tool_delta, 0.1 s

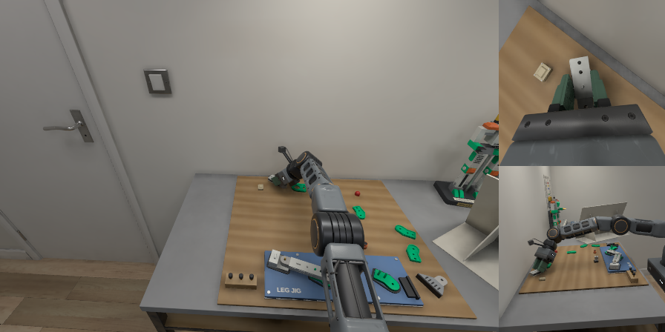R 124 585 751, -47 74 48, 72 0 69, 29. Base. Camera 622, 0 57 82, 100 0 0

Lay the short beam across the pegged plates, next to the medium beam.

R525498469500500500471
